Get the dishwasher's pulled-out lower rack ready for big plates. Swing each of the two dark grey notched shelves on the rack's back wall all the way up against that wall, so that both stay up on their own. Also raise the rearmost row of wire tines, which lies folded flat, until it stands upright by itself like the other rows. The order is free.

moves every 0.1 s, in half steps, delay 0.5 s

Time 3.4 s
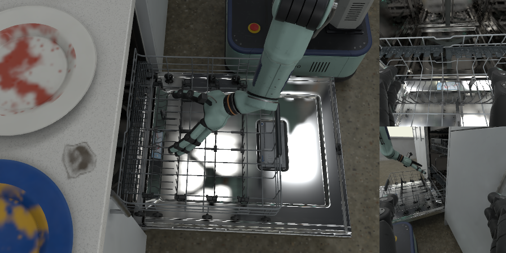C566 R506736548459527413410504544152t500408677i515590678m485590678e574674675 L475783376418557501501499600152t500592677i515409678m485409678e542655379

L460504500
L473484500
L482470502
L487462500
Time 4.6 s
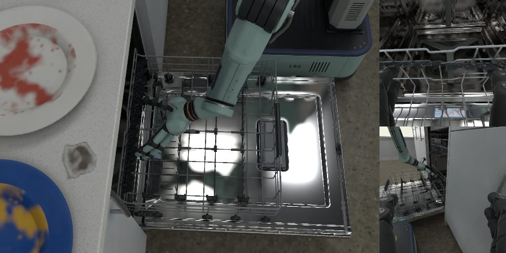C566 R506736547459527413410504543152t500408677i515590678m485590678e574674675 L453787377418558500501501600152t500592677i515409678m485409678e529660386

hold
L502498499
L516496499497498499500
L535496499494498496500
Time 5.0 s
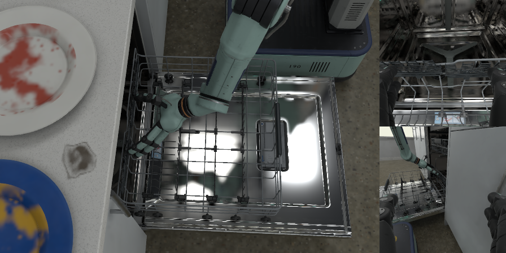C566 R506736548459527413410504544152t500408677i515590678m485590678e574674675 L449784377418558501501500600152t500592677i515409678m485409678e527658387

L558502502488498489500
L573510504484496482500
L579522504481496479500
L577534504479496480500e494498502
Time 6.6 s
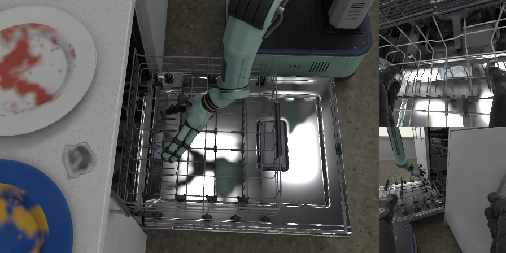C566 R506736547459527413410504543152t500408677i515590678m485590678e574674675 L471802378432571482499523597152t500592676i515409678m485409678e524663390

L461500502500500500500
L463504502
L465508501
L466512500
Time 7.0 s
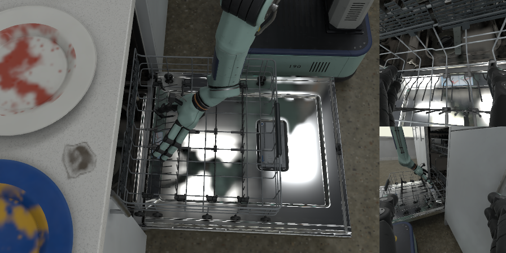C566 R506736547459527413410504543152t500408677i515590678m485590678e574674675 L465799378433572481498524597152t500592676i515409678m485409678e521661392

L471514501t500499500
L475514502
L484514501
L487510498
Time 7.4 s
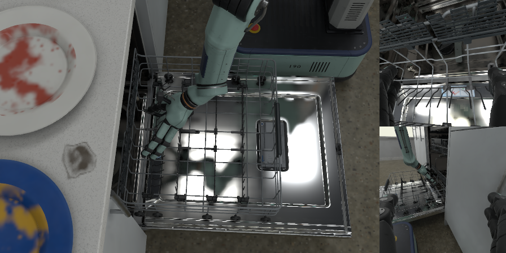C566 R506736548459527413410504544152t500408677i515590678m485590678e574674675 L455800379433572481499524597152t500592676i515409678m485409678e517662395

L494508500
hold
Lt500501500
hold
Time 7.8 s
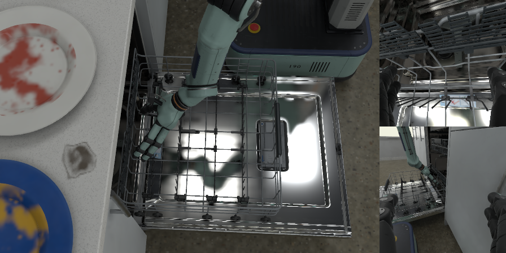C566 R506736547459527413410504544152t500408677i515590678m485590678e574674675 L450803379433572481498524597152t500591676i515409678m485409678e516666398

L500496500e504496494
L506478500e502478487
L514458498e498454482
L523438499e497432478
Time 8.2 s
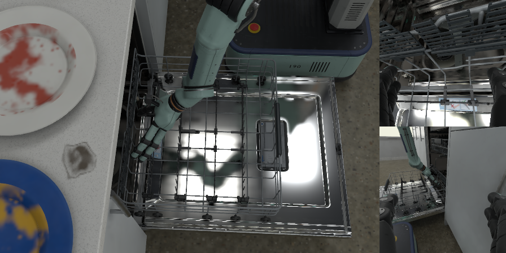C566 R506736547459527413410504543152t500408677i515590678m485590678e574674675 L449804379433572481498524597152t500592676i515409678m485409678e515667399

L534428500e505422471
L551424496503502503500
L565428494509502508500
L578436494513502513500
L582446494516504516500e591464443
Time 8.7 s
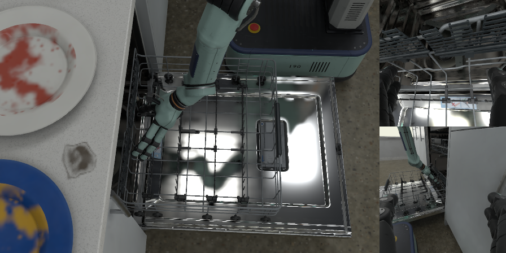C566 R506736547459527413410504543152t500408677i515590678m485590678e574674675 L452796379433572481498524597152t500592676i515409678m485409678e515659395

L586456493518506517500e598476447
L582462492518506515500e593486457
L566470495513504513500e574492470
L549478497509502510500e555496480
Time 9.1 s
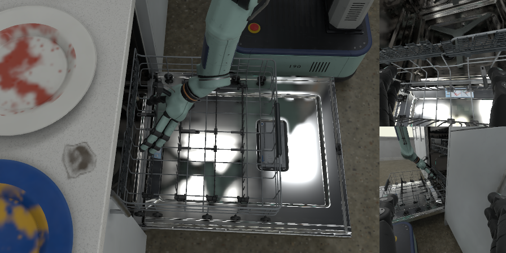C566 R506736547459527413410504543152t500408677i515590678m485590678e574674675 L465781378430569484498520598152t500592676i515409678m485409678e523644386

L527490500
hold
hold
hold
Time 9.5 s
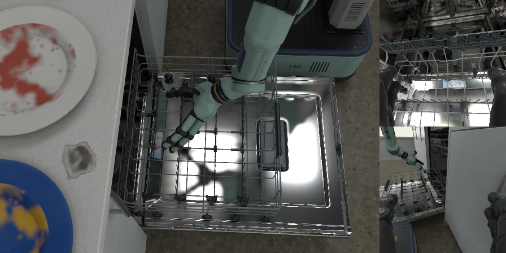C566 R506736547459527413410503543152t500408677i515590678m485590678e574674674 L481772376423563493499509600152t500592676i515409678m485409678e541639377

hold
hold
hold
hold
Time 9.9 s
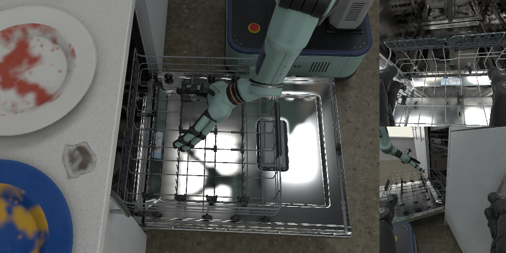C566 R506736547459527413410504543152t500408677i515590678m485590678e574673674 L484771376422562495499506600152t500592676i515409678m485409678e544639376

hold
hold
hold
hold
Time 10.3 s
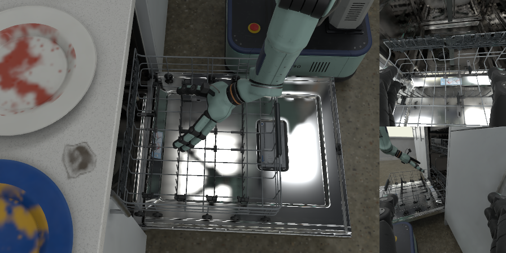C566 R506736547459527413410504544152t500408677i515590678m485590678e574673674 L484771376422562496499506600152t500592676i515409678m485409678e544639376

hold
hold
hold
hold
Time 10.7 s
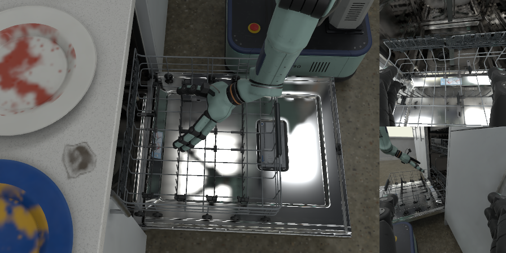C566 R506736547459527413410504544152t500408677i515590678m485590678e574673674 L484771376422562496499506600152t500592676i515409678m485409678e544639376

done
